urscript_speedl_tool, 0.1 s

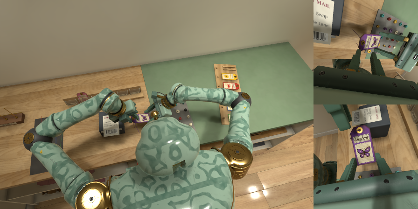R -20 849 428, -66 72 -20, -27 1 96, 49. L -88 792 388, 38 92 11, 88 -39 25, 26. Base. Camera 964, 2 86 51, 100 -2 0

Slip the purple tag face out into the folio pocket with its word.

speedl(in_tool([-0.004, -0.001, 0.008, -0.01, 0.10, -0.01]), a=5) # right
rq_move(163) # right
speedl(in_tool([0.003, -0.006, -0.070, -0.06, 0.00, 0.00]), a=5) # left
rq_move(195) # left
set_base([0.000, 0.000, 0.00])
